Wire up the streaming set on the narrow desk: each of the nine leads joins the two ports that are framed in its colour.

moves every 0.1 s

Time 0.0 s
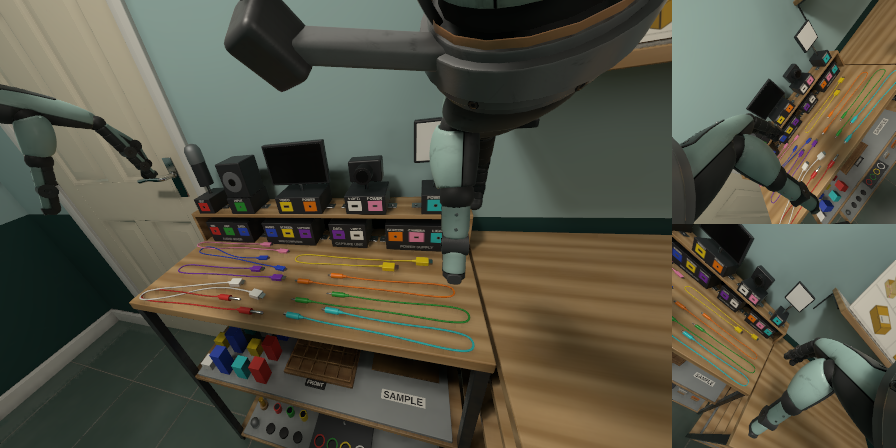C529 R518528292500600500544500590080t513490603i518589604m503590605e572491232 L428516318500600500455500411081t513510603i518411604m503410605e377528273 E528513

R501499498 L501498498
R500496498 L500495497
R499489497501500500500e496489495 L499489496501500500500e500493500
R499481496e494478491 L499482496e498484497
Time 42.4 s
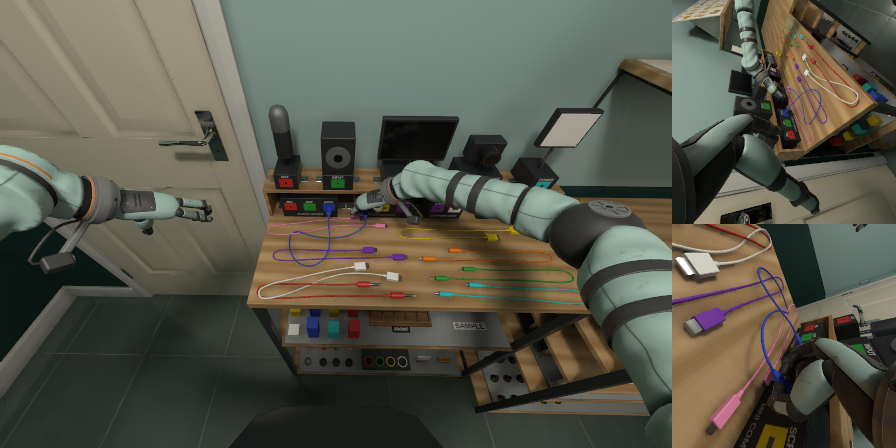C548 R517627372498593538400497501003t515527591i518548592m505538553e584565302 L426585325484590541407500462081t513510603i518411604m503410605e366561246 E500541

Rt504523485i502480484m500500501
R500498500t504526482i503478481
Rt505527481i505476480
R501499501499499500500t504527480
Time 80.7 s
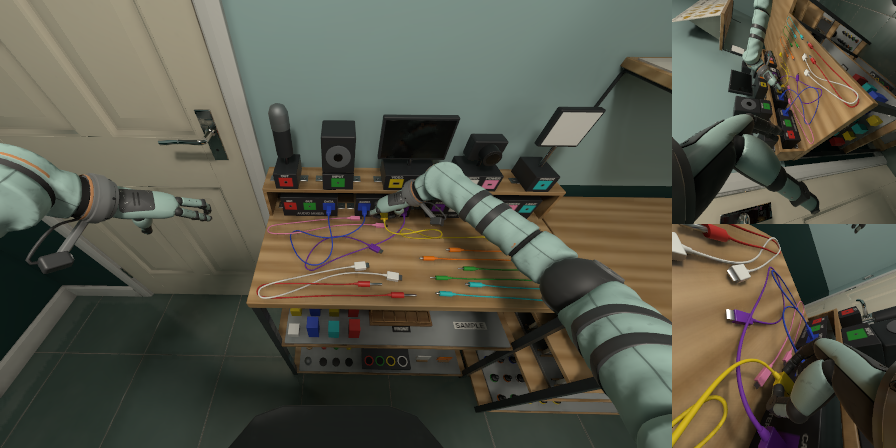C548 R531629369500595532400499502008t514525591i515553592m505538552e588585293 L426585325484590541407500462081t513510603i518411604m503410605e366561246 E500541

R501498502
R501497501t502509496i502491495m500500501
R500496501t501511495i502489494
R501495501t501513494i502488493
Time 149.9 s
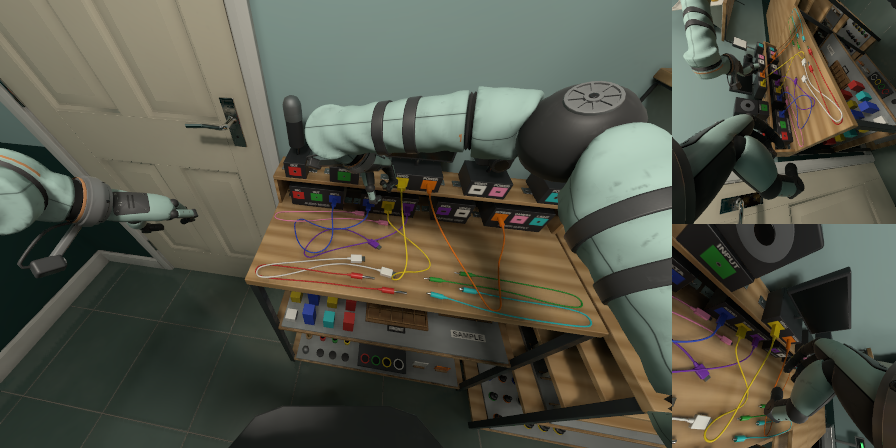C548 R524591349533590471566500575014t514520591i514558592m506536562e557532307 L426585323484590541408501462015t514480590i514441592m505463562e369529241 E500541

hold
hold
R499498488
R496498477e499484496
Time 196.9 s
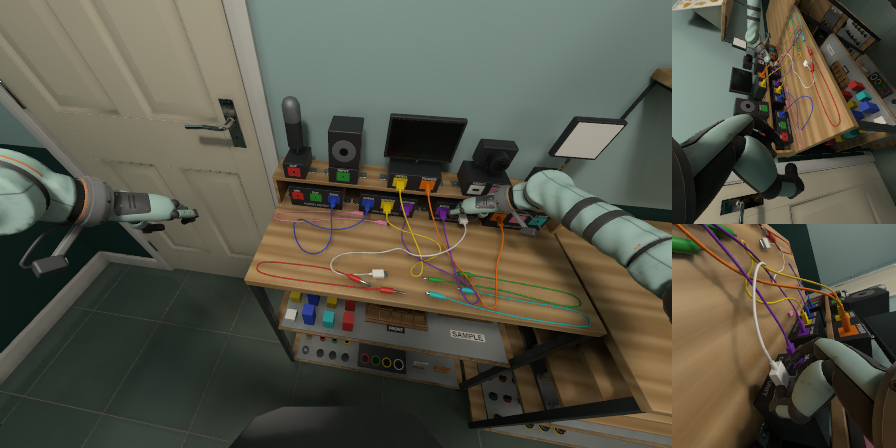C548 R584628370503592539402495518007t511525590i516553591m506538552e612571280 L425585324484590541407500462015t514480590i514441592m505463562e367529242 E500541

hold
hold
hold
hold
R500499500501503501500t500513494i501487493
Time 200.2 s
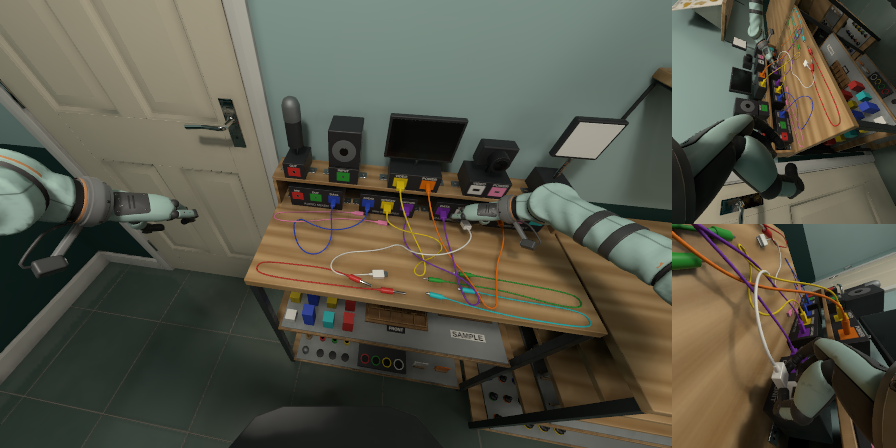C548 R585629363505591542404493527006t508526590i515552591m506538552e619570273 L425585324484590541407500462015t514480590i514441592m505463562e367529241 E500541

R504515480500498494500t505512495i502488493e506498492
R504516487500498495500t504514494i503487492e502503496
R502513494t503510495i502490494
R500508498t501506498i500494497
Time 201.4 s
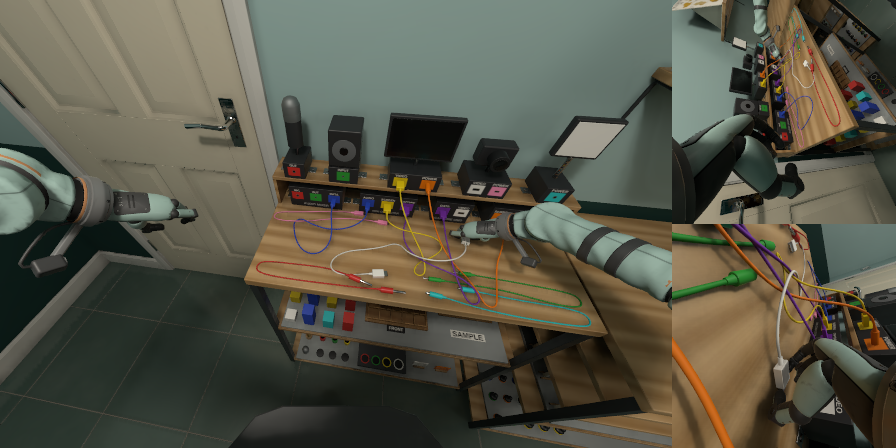C548 R586637358511590542403500525016t510519591i514559591m506537555e621571270 L425585324484590541407500462015t514480590i514441592m505463562e367529242 E500541

Ri499506501m500499506
R500499498m500500504
R499499495t501500500m500500503
R498499493t501503499i500499500
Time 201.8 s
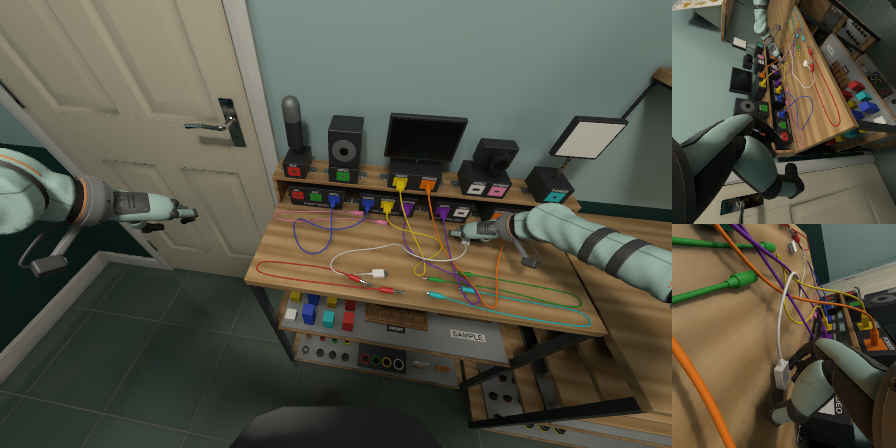C548 R586637357511590542403500525019t513518591i513564591m506536561e621570269 L425585324484590541407500462015t514480590i514441592m505463562e367529242 E500541

R498499491t501507498i501492498m500500499
R499499492t502513496i502487496m500500497
Rt502514496i503486495
Rt500494502i499503502m500500502
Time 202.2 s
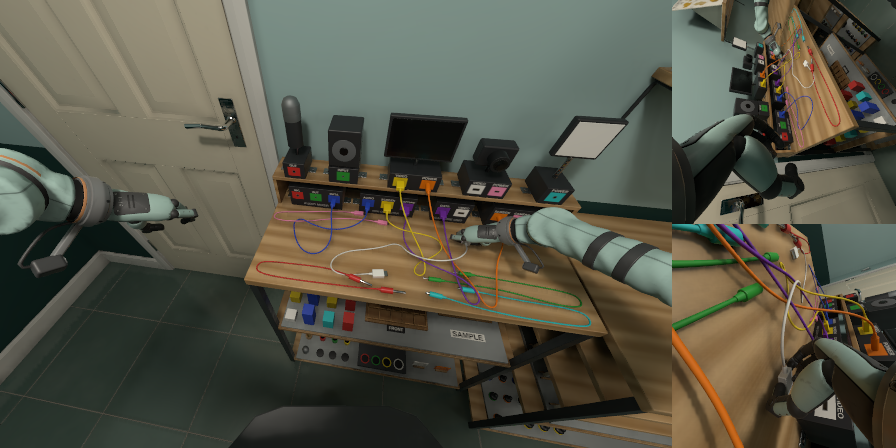C548 R586637355511590542403500525008t514526589i515556589m506536559e622569267 L425585324484590541407500462015t514480590i514441592m505463562e367529242 E500541

R499498499t500491502i499506503
Rt499489502i498507503
Rt500495500
R500499499t500499500i499503501
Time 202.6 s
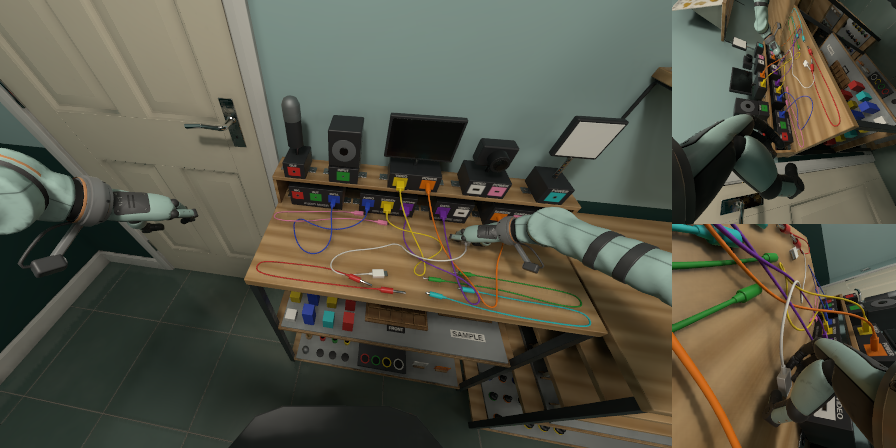C548 R585637354511590542403500525019t514517591i514561592m506536562e622569267 L425585324484590541407500462015t514480590i514441592m505463562e367529242 E500541

hold
Rt500501500
R500499499500502500500i500499500
R499498499500506500500t500501500
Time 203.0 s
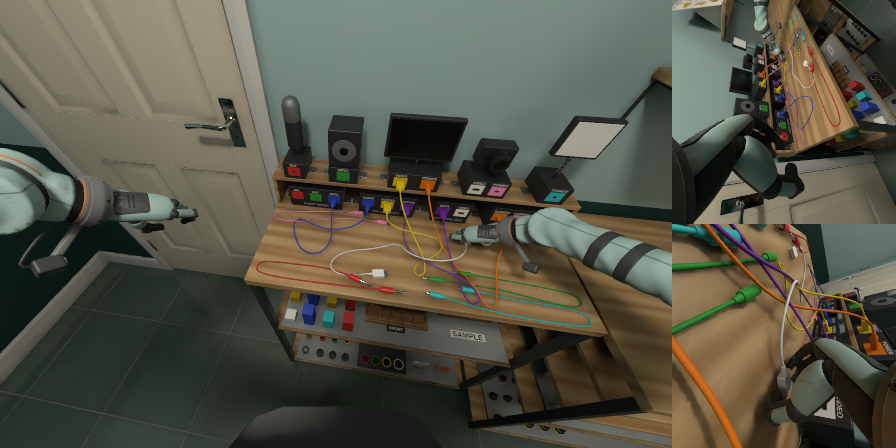C548 R585637354512590542404500527019t514517591i514561592m506536562e622569267 L425585324484590541407500462015t514480590i514441592m505463562e367529242 E500541

R498498499500507500500
R498497498501507500500
R499497498501505500500
hold
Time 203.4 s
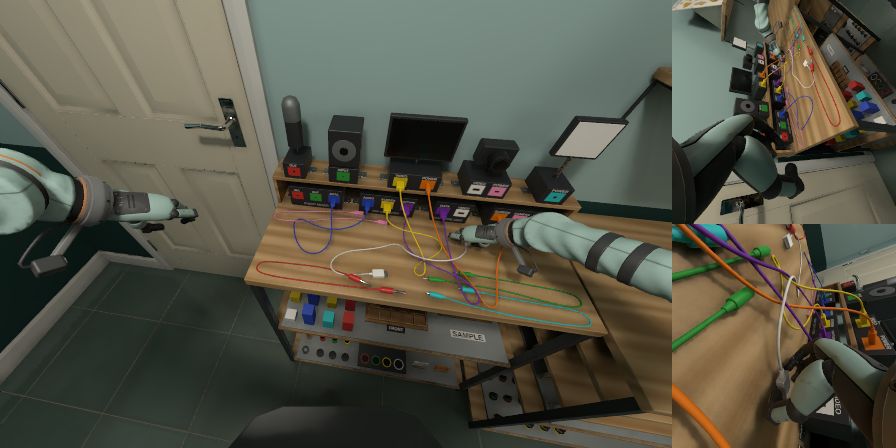C548 R585636354515590541406499535018t514518591i514561592m506536562e623566267 L425585324484590541407500462015t514480590i514441592m505463562e367529241 E500541

hold
Rt500501500i500498500
Rt500504500i500495500
Ri501495500
Rt501504500i501495500
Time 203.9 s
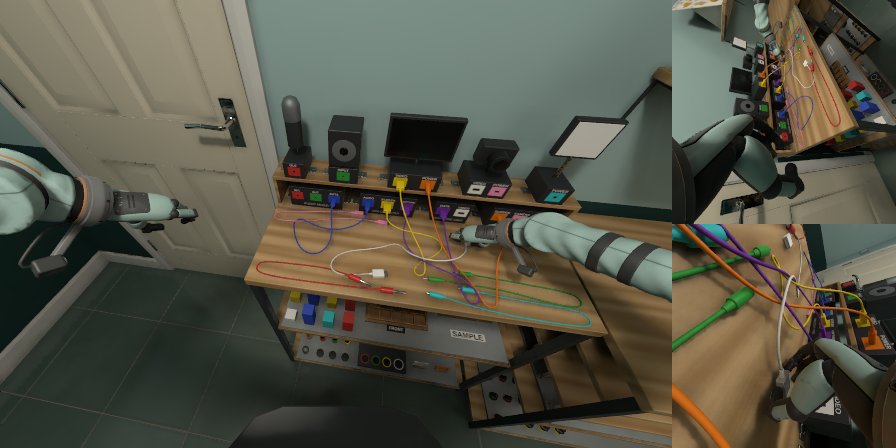C548 R585636354515590541406499535013t514521591i514557592m506536562e623566267 L425585324484590541407500462015t514480590i514441592m505463562e367529241 E500541

Ri501495500
Rt500502500i500495500
Rt500502500i500495500
Rt499500499i500498499
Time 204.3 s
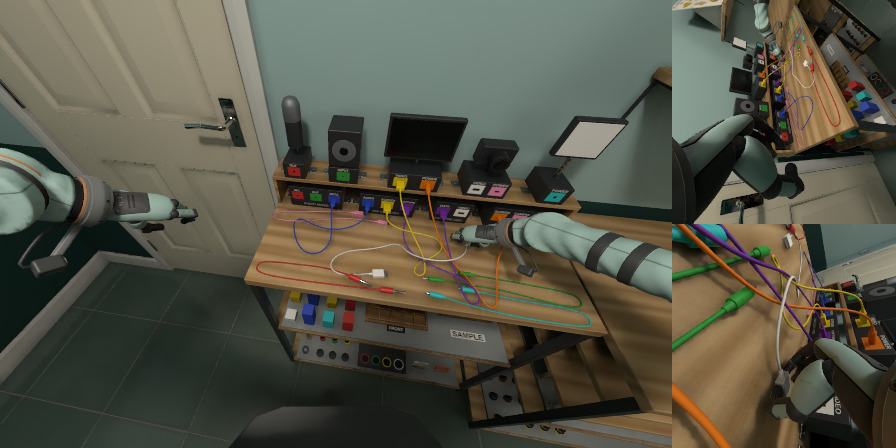C548 R585636354515590541406499535009t515523591i515552593m506536562e623566267 L425585324484590541407500462015t514480590i514441592m505463562e367529242 E500541

Rt500502498i501497497m500500498
Rt500505497i501495496m500500497
hold
Rt500506498i501493498m500500497
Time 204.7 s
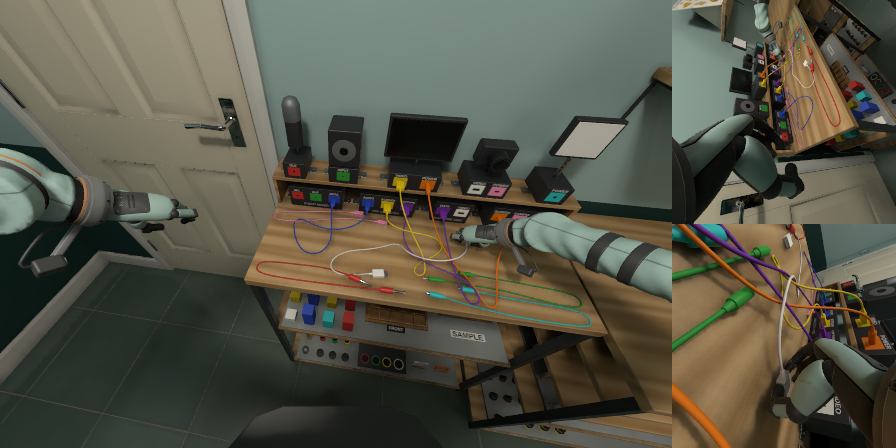C548 R585636354515590541406499535008t515524590i515552591m506536560e623566267 L425585324484590541407500462015t514480590i514441592m505463562e367529242 E500541

Rm500500497
hold
Rm500500497
hold
hold
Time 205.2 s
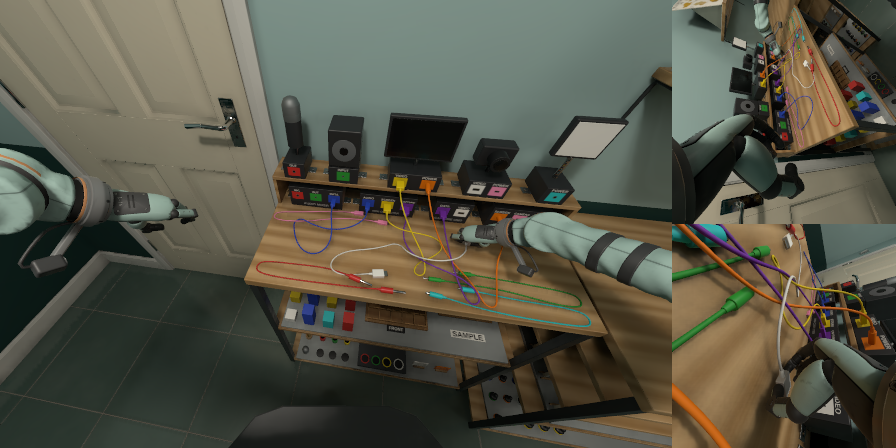C548 R585636354515590541406499535008t514524590i515552592m506536556e623566267 L425585324484590541407500462015t514480590i514441592m505463562e367529242 E500541

R499490500500500499500t501507497i502491495m500500498
R498482501t501513494i503486492m500501498
R497483502505495499500t502517492i504483489
R497488503510490498500t502517491
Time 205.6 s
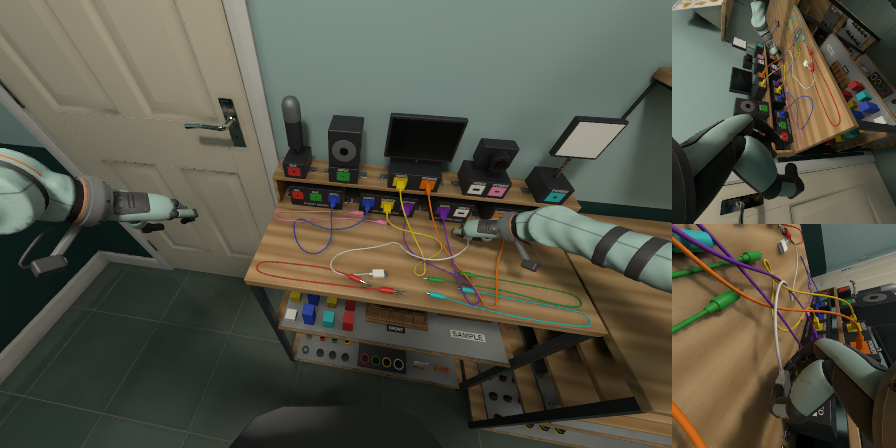C548 R584631355515588544405500532008t515524591i515552592m506537554e624564266 L425585324484590541407500462015t514480590i514441592m505463562e368529241 E500541

R497491505511488497500t502518491i504481489
R497494506510488497500m500500499
R498495510508491498500
R498495513505495499500
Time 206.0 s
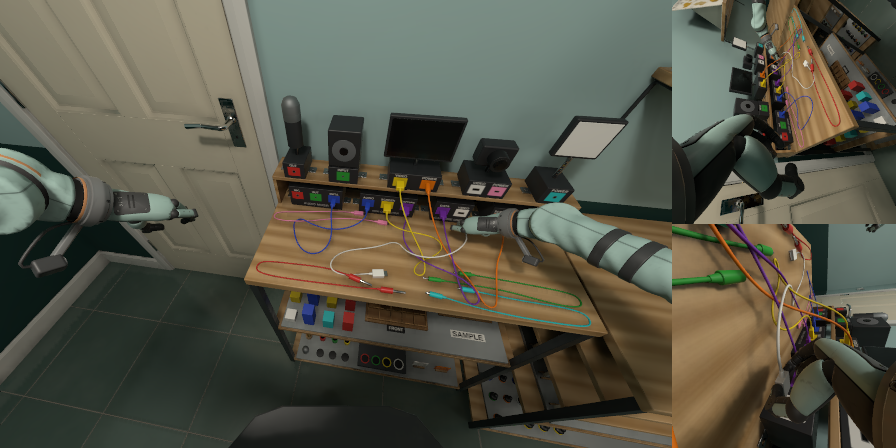C548 R583628360509580560401500516008t515524591i515552593m506537553e623569266 L425585324484590541407500462015t514480590i514441592m505463562e367529242 E500541

R500497512
R501498509
R501498505
hold
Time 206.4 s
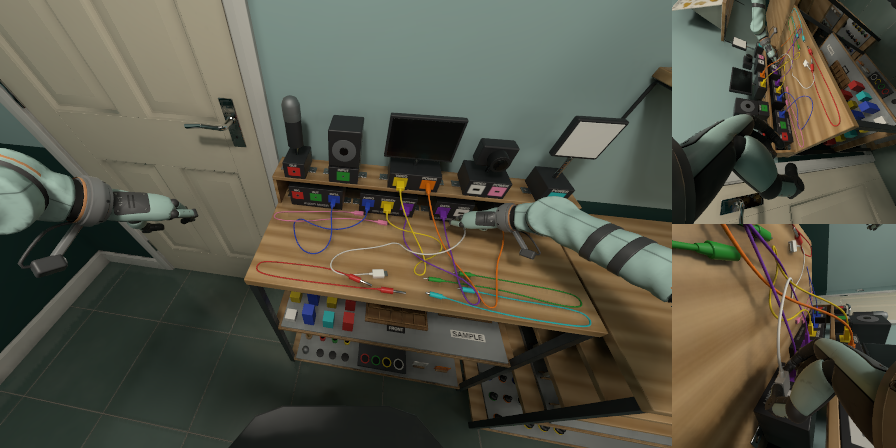C548 R583628363509579560401500515008t515524591i515551593m506537553e621571268 L425585324484590541407500462015t514480590i514441592m505463562e367529241 E500541

hold
hold
hold
R500498501501498500500t501517491i504483489
R500497503501496500500t501516492i504484490
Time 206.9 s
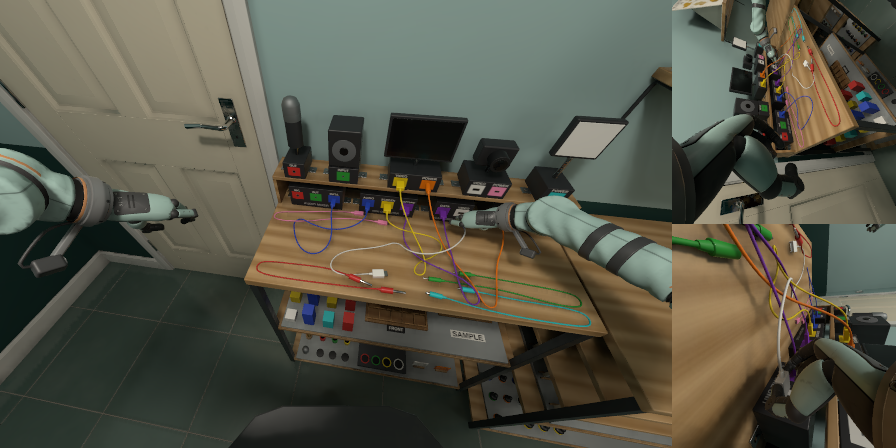C548 R583628364508579561401500513008t515524591i515552593m506537553e621572268 L425585324484590541407500462015t514480590i514441592m505463562e367529242 E500541

R500497503501496500500t501515492
R500497502501497500500i503485491
R500498501t500514493i503486491
hold
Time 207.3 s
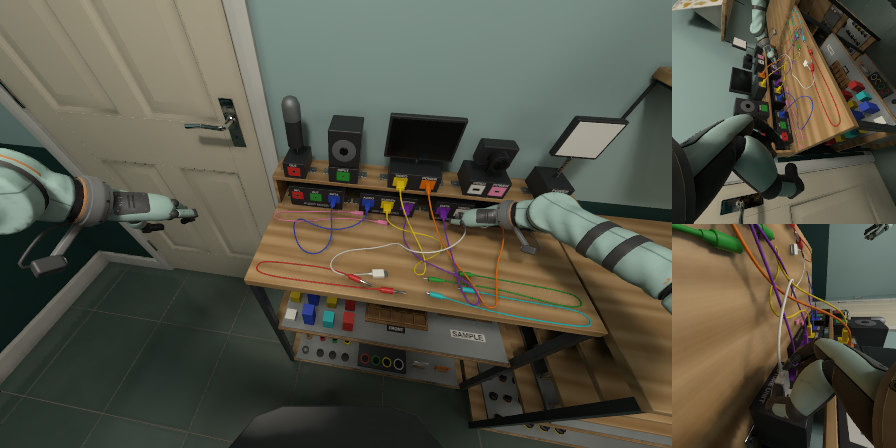C548 R583628365505578562400500509008t515524591i516552593m506537553e620573269 L425585324484590541407500462015t514480590i514441592m505463562e367529241 E500541

hold
Rt501513494
hold
hold
R500498499501501502500
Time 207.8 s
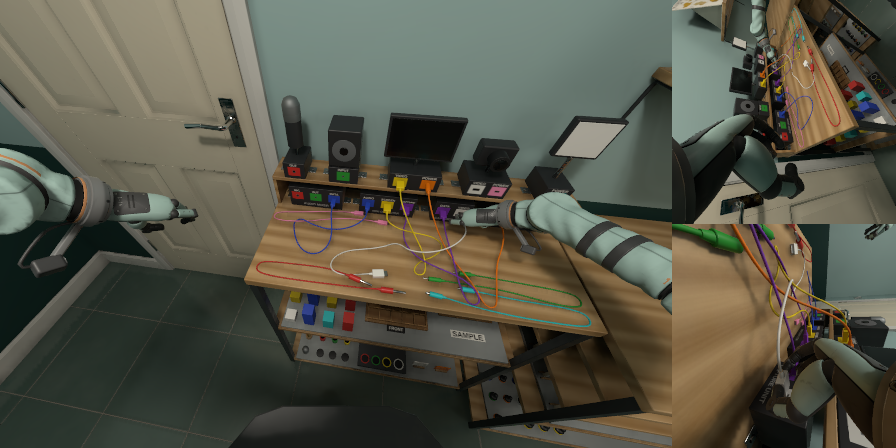C548 R583628365506578562400500509008t514524591i517552593m506537553e620573269 L425585324484590541407500462015t514480590i514441592m505463562e367529241 E500541

R500498500501503504500
R500499500501503504500
R500499500501503504500
R500499501t502513494i501487492
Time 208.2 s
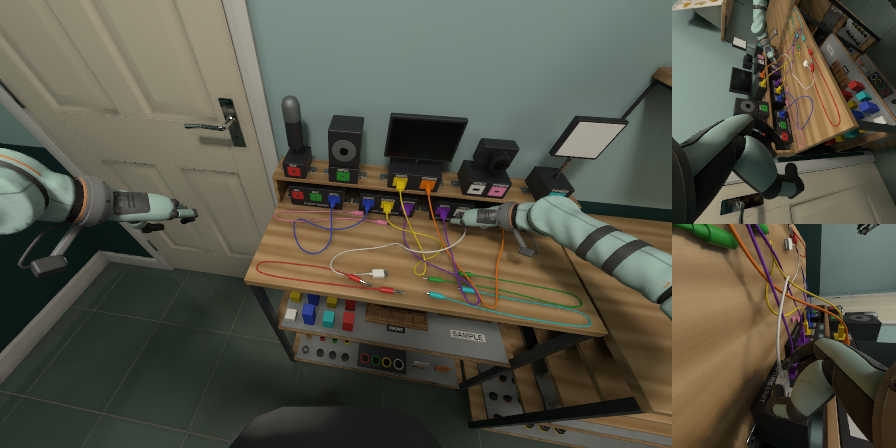C548 R583628365504578563401494514008t514524591i517552593m506537553e620575268 L425585324484590541407500462015t514480590i514441592m505463562e367529241 E500541

R500498503
R500498504e497499505
R500498503e497499505
Re498500503
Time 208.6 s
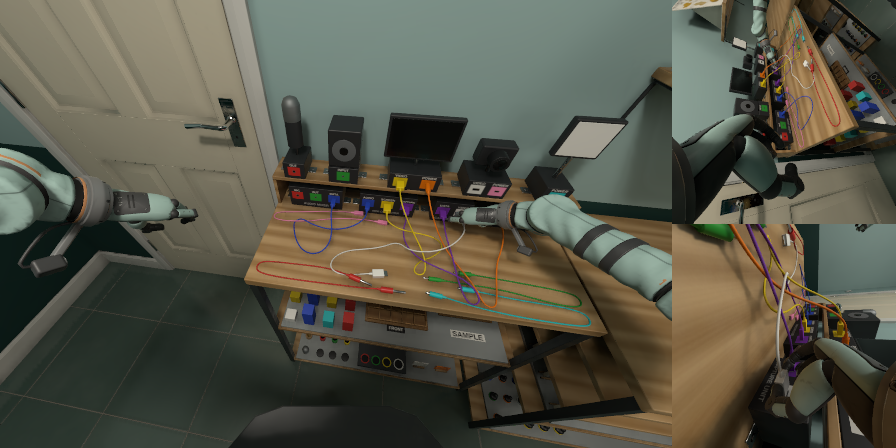C548 R583628367503578563401493514008t515524591i517551592m506537553e619575270 L425585324484590541407500462015t514480590i514441592m505463562e367529242 E500541

hold
hold
hold
hold
hold
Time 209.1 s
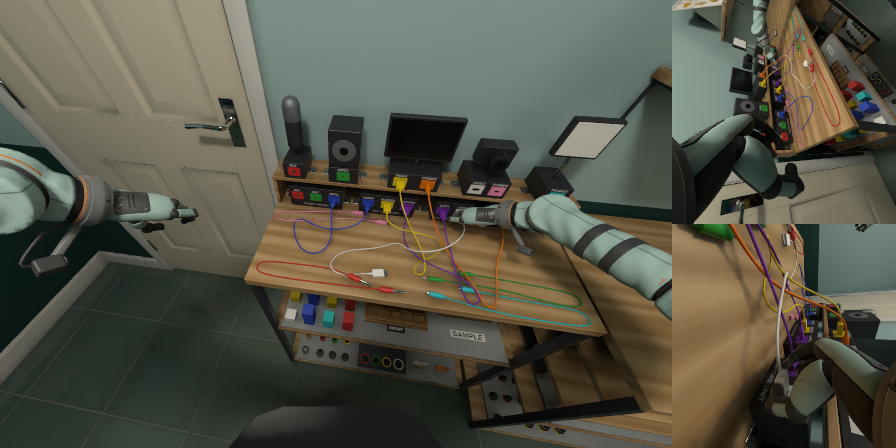C548 R583628367503578563401493514008t516524591i517551592m506537553e619575270 L425585324484590541407500462015t514480590i514441592m505463562e367529242 E500541

R501498499
R501498498
R501499498
R501498498
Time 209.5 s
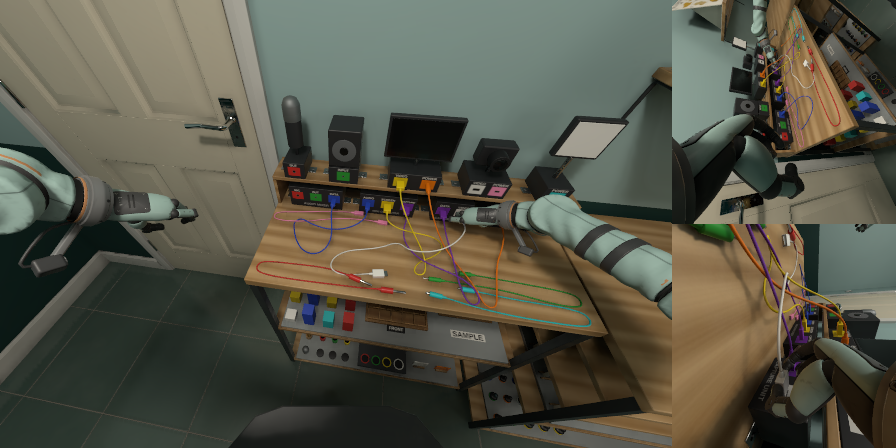C548 R583627367503578563401493514008t515524591i517551592m506537553e620575269 L425585324484590541407500462015t514480590i514441592m505463562e367529242 E500541

R501498499
R501498501
R501498502
R501498503
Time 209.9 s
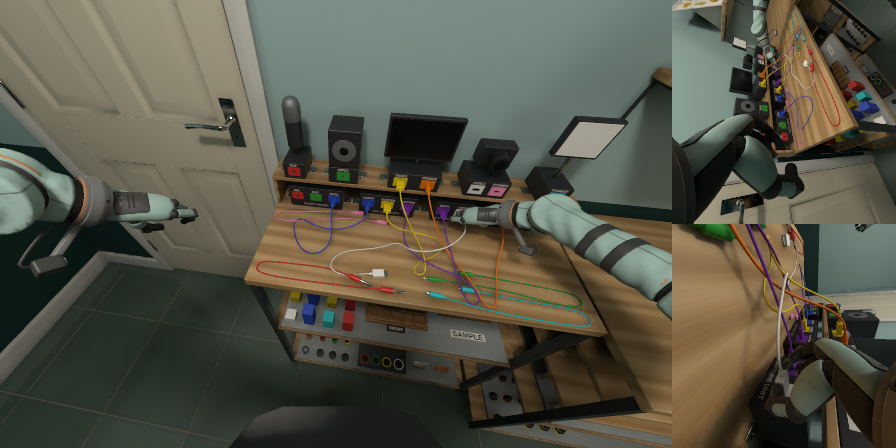C548 R584627367503578563401493514008t515524591i517551592m506537553e619575270 L425585324484590541407500462015t514480590i514441592m505463562e368529242 E500541

hold
R500499502
hold
hold
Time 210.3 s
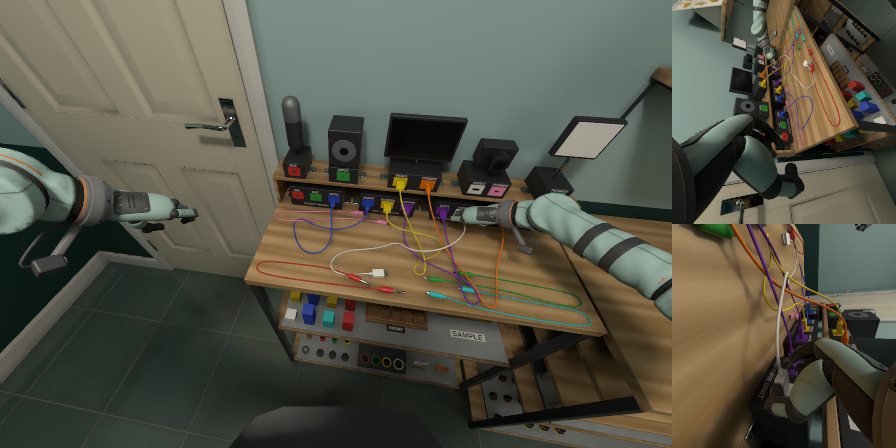C548 R584627368503578563401493514008t516524591i517551592m506537553e619575270 L425585324484590541407500462015t514480590i514441592m505463562e368529242 E500541

hold
Rt501513494
hold
Rt502520489i502480486m500500501
Rt503526484i504476481
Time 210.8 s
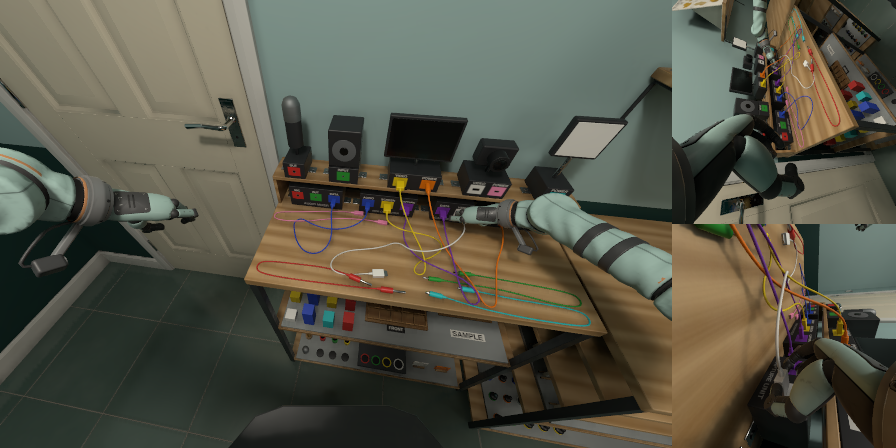C548 R584627368503578563401493514008t517524591i517551592m506537553e619575270 L425585324484590541407500462015t514480590i514441592m505463562e368529242 E500541

Rt503527483i504476480
R502498502i505475480
R502499503500499500500t502528482m500500499
R502499504501498500500
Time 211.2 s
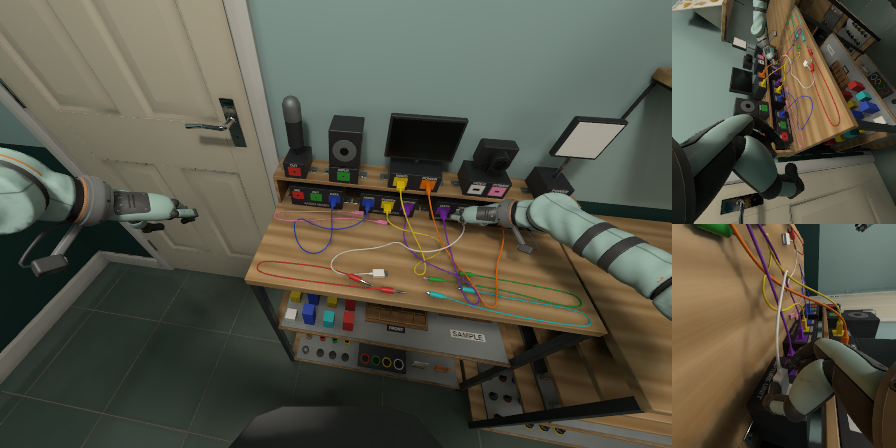C548 R584627368503578563401493513007t519524591i515551592m506537553e619575271 L425585324484590541407500462015t514480590i514441592m505463562e368529242 E500541

R503499504501498500500
R503499505500497500500
R503498506500497500500
R503498507500497501500
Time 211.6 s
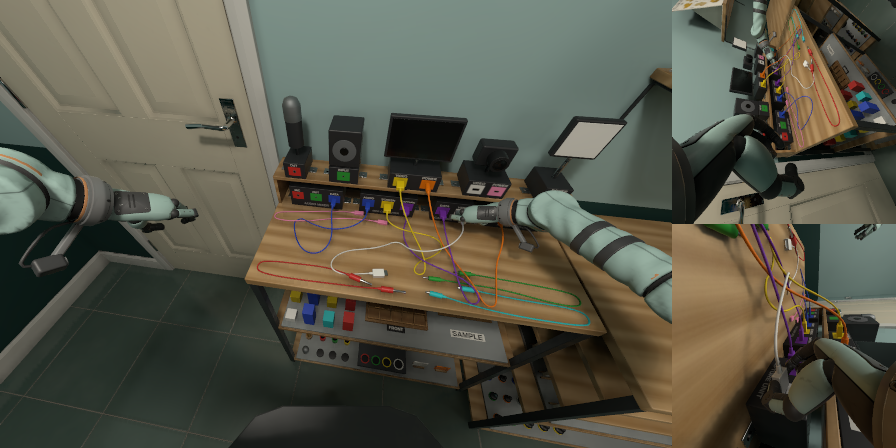C548 R584627369501578563401493509007t520525591i515552592m506537553e618576272 L425585324484590541407500462015t514480590i514441592m505463562e368529243 E500541

R503499509500498501500
R503500508500498500500
R503498506500498500500
R503497505t497523485
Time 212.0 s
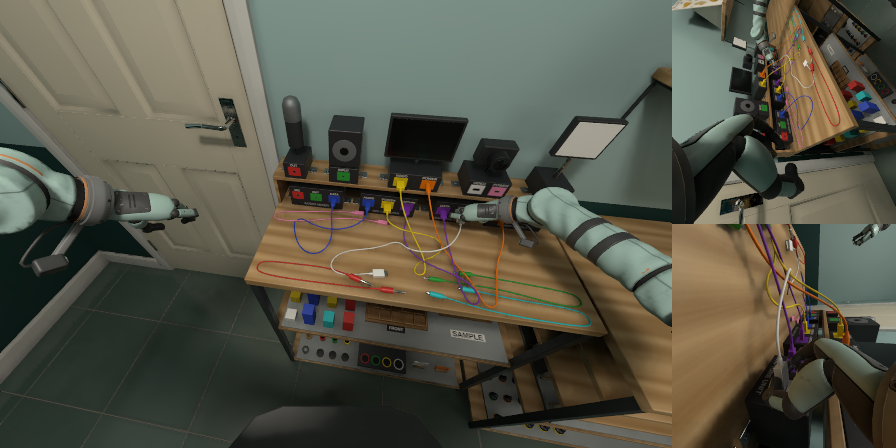C548 R584628370497578563400493504004t522528589i515552593m506537553e616577274 L425585324484590541407500462015t514480590i514441592m505463562e368529242 E500541

R503497505t497521487i507474479
hold
hold
hold
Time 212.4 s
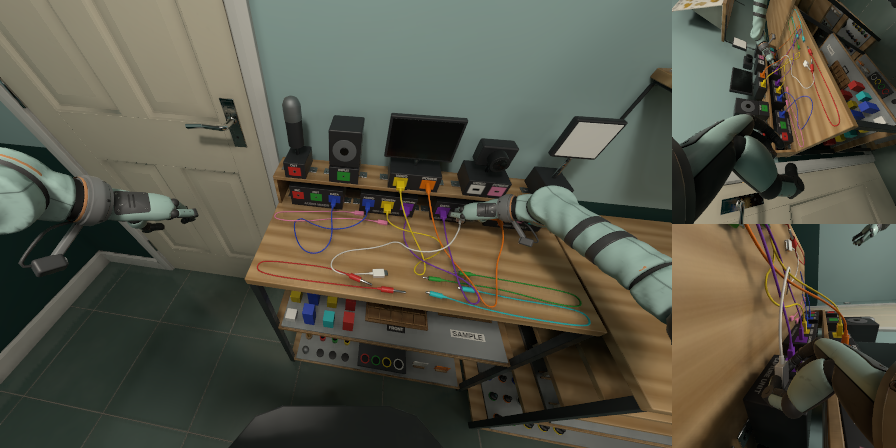C548 R584628371497578563400493504003t523529588i515553593m506537553e615578275 L425585324484590541407500462015t514480590i514441592m505463562e368529243 E500541

hold
R504498503
R504498502t495520488i507473478
R503498501t496516492i505478485
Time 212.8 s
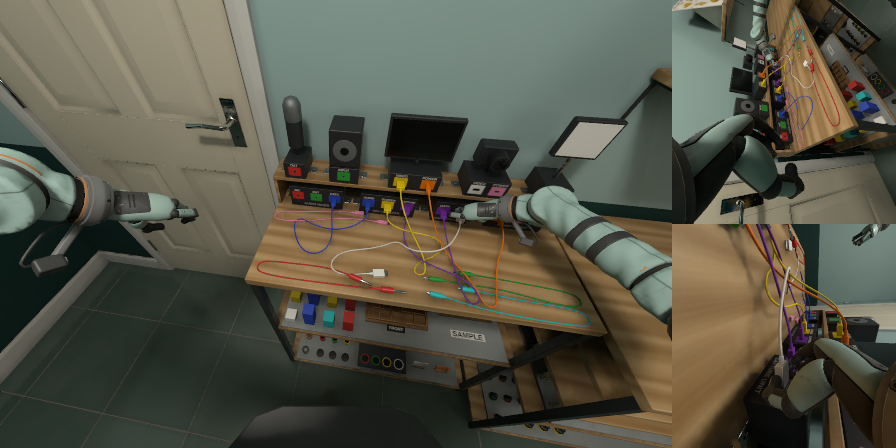C548 R584628371497578563400493504003t523529588i515553593m506537553e615578275 L425585324484590541407500462015t514480590i514441592m505463562e368529242 E500541

R503498501t498506498i501491496
Rt500499500i500500501
Ri500501500
Rt500497500i500500499
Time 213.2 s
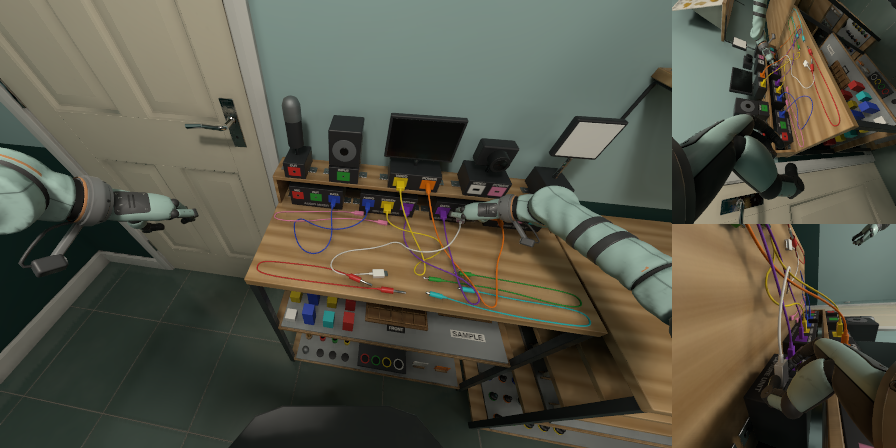C548 R584627371497578563400493505006t523528588i514556594m506537553e615577274 L425585324484590541407500462015t514480590i514441592m505463562e368529242 E500541

Rt499497500i500500499
Rt498494501i499504499m500500502
Rt495494501i500504498m500500505
Rt494496502m500500506
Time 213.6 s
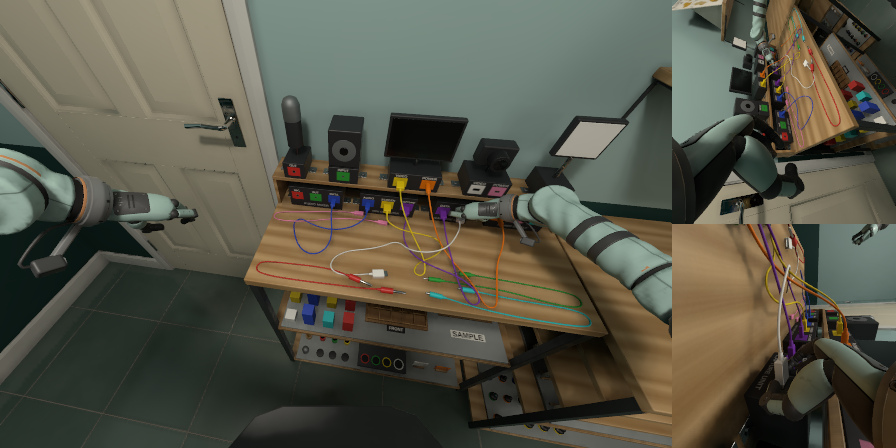C548 R584627371497578563400493505013t520522589i514559592m506537556e615577274 L425585324484590541407500462015t514480590i514441592m505463562e367529241 E500541

Rt494498501i500500499m500500505
Rt496499501m500500505
hold
Rt498499500
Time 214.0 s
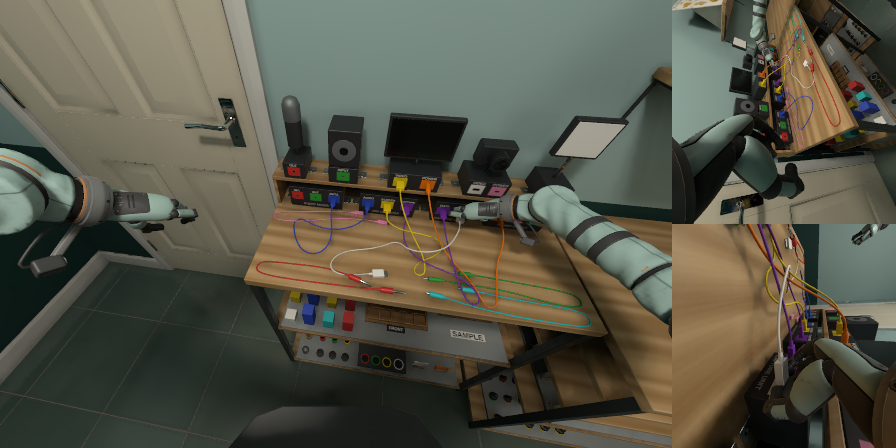C548 R584627371497578563400493505015t515521590i514559592m506537561e615577274 L425585324484590541407500462015t514480590i514441592m505463562e368529241 E500541

Rm500500501
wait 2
R498498496498501499500
R497498493495502499500
R496499491492503498500
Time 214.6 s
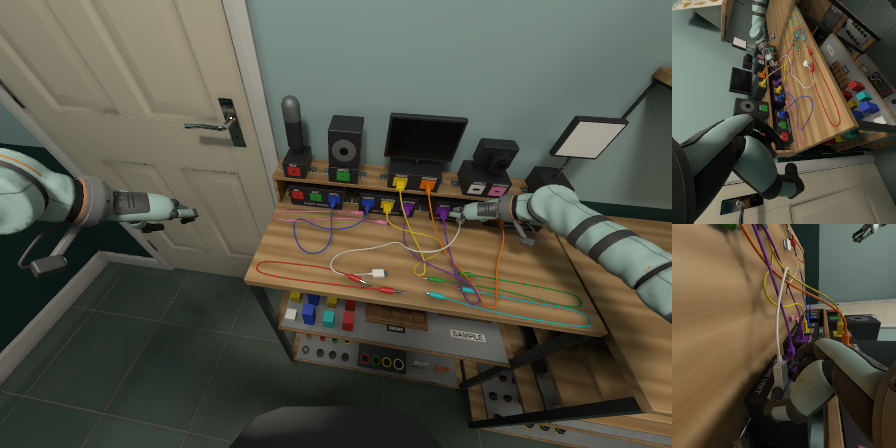C548 R584627370499580560400494506015t514520590i514559592m506537562e616576274 L425585324484590541407500462015t514480590i514441592m505463562e367529241 E500541

R494499489490504498500
R494499489490504498500
R495499490491503498500t500502500i500497500
R496498492493502499500t501505500i501495500
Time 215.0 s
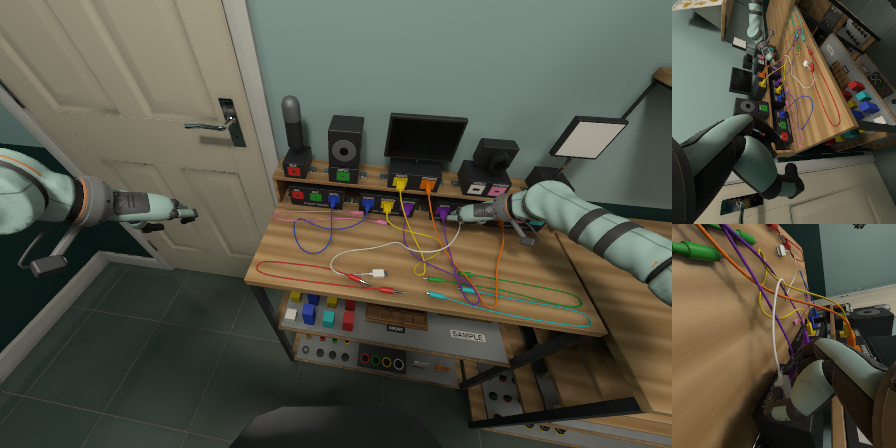C548 R581628365505588548401499512014t514520590i514558592m506537562e617571274 L425585324484590541407500462015t514480590i514441592m505463562e367529241 E500541

R497498494495502499500
Ri500495500
R500498499499500500500t500502500i500495500
R500499500i501495500
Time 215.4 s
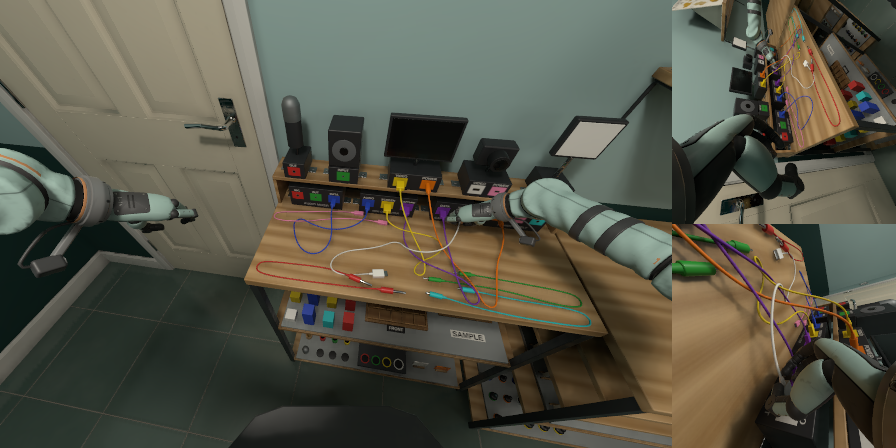C548 R581628364507590544401500514007t515525590i515553592m506537562e617569275 L425585324484590541407500462015t514480590i514441592m505463562e368529241 E500541

R500499500t500502500i501495500
R502498501t500502500i501495500
R505498502t499503500i500497500
R506498503t499503500i500500499
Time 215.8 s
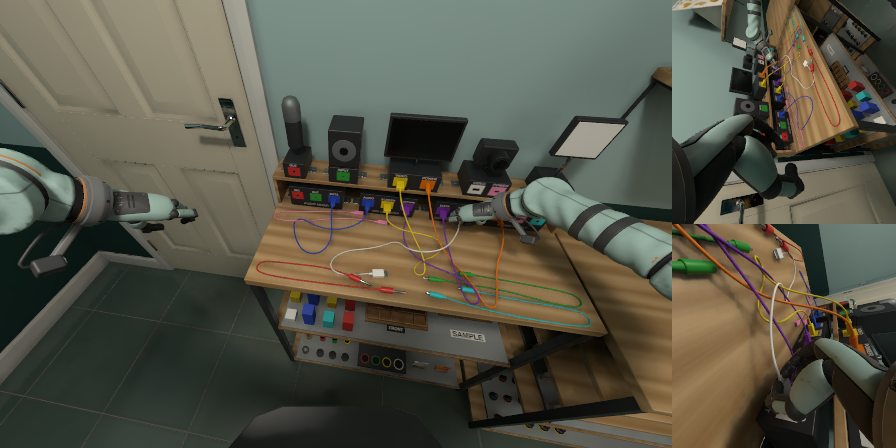C548 R582628364506590543401500514003t517527590i516548592m506537562e617570276 L425585324484590541407500462015t514480590i514441592m505463562e368529242 E500541

R506498503t498500500i500498499e497498504
R504498505t498503498i501494497
R503498506t498503498m500500498
R503499507t498504498i501493497m500500497
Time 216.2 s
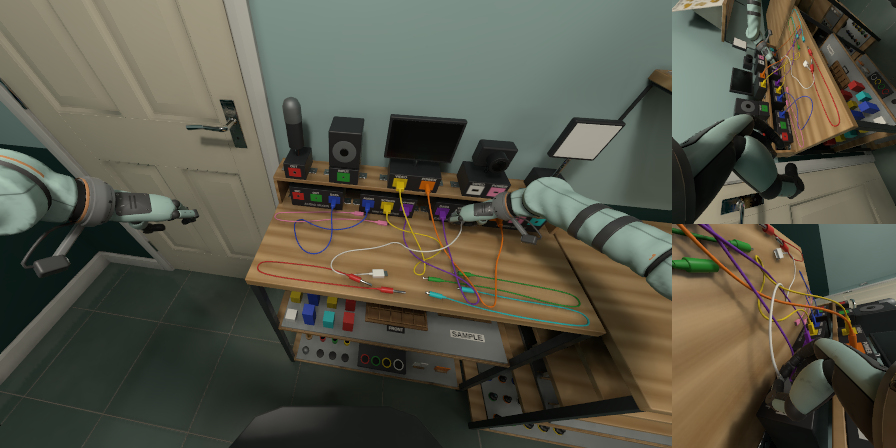C548 R583628366506590543401500514001t517529589i516546590m506537561e617570278 L425585324484590541407501462015t514480590i514441592m505463562e368530243 E500541

R504499508t498504498
R504499509
R504498510t498505498i501494498m500500497
hold
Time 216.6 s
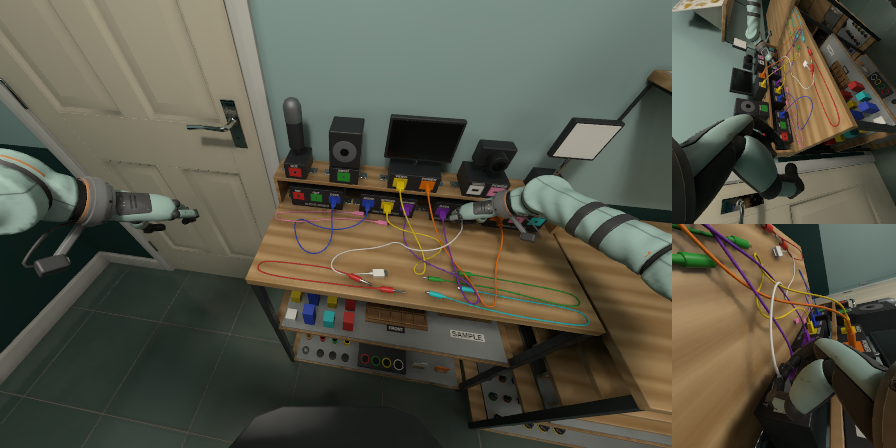C548 R583628367506590544401500514000t518529589i517545590m506537558e616570279 L425585325484590541407501462015t514480590i514441592m505463562e368530244 E500541

Rt498506498i501493498
Rt498507497i500493497m500500498
Rt498508497i500492497m500500498
Rt497509496m500500498
